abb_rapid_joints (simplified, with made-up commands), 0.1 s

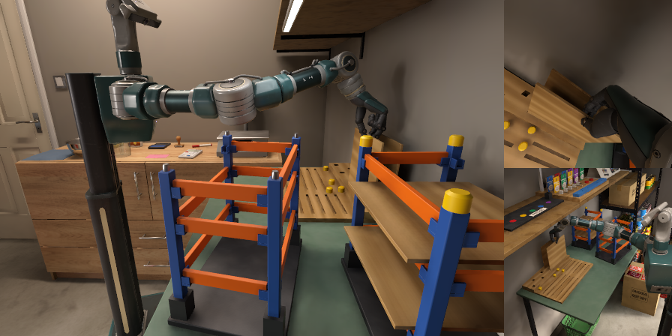R joints 89 40 -70 52 60 -73 29, 746 -350 223, -3 0 -100, 95 -30 -3, 0, tips 15 40 123, 23 54 125, 6 54 124, -10 41 58, -22 41 52. Torso joints 740. Base. Camera 206 -1062 400, 23 92 -31, 97 -25 -2
MoveAbsJ [89.0,39.6,-70.0,52.2,60.0,-73.5,28.7], v10, fine, tool0;
g_MoveTo 0.0;
Set_thumb [15.0,39.6,123.1];
Set_index [22.9,53.6,125.0];
Set_middle [6.4,53.9,124.5];
Set_ring [-9.8,41.1,57.7];
Set_little [-21.5,40.6,52.4];
Set_torso [740.0];
Set_base [0.0,0.0,0.0];

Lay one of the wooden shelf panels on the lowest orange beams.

MoveAbsJ [91.5,38.8,-69.3,51.1,60.1,-76.0,27.5], v150, fine, tool0;
Set_thumb [23.1,86.6,89.1];
Set_index [17.4,27.7,110.5];
Set_middle [4.4,30.1,108.9];
Set_ring [-9.9,41.7,56.8];
Set_little [-21.3,40.9,51.7];
